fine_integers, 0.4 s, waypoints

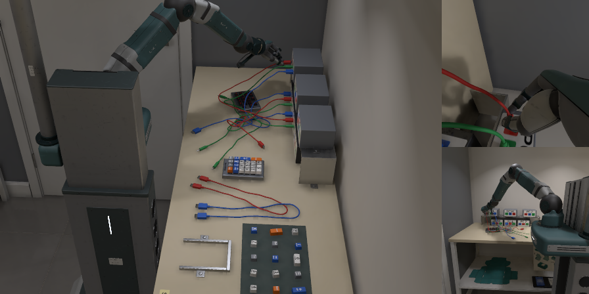R 571 -555 143, 3 -75 -66, 99 -7 12, 1, tips 15 34 125, 16 57 126, 6 44 74. Base. Camera -1397 -424 1184, 80 4 -60, 6 -100 0
57093,-55480,14339,17921,15838,-6837,144,1523,3372,12473,1617,5672,12597,616,4362,7396,0,0,0

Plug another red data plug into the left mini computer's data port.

56866,-56820,14657,17998,15737,-6915,0,1602,4167,12207,1764,4731,12284,614,4362,7146,3,0,13
